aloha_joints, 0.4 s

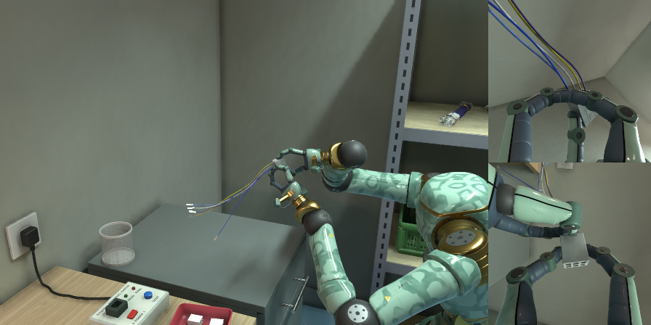R joints 103 12 -54 114 18 -103 49, 496 19 311, 98 10 -17, 15 17 97, 14, tips 0 -9 94, 0 16 96. L joints 78 35 -57 117 -44 -41 -77, 517 29 302, 70 -36 62, -49 38 78, 0, tips 0 5 85, 0 -3 85. Torso joints 131. Camera 379 1049 689, 19 -92 -34, -98 -20 1
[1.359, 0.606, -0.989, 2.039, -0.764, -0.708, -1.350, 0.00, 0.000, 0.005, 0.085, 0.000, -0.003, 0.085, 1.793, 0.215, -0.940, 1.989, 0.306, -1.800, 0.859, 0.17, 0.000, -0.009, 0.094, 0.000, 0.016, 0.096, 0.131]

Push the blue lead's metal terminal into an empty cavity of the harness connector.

[1.348, 0.628, -0.972, 2.028, -0.777, -0.679, -1.323, 0.00, 0.000, 0.001, 0.082, 0.000, 0.002, 0.082, 1.792, 0.212, -0.942, 1.984, 0.304, -1.795, 0.860, 0.00, 0.000, 0.018, 0.074, 0.000, -0.026, 0.053, 0.131]
